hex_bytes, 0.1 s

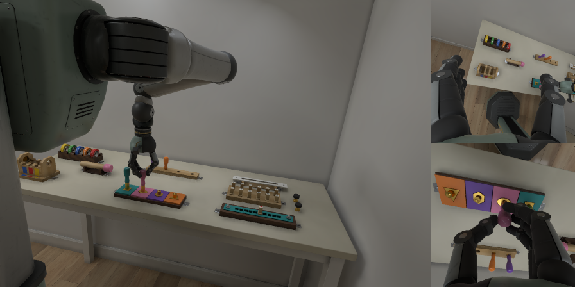R -240 413 866, 0 100 1, -100 0 -7, 18, tips 0 -16 145, 23 9 145, 0 19 147, -23 11 145. L -730 81 913, 24 77 60, 97 -25 -7, 126, tips 0 76 145, 23 -74 147, 0 -74 147, -23 -74 147. Base. Camera 520, 3 30 95, 100 -9 0

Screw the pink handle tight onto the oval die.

80A7FD8027F3813AA3F92800800800800800800800800800800800800800800800800800800000800800800800800800800800800800800800800800800
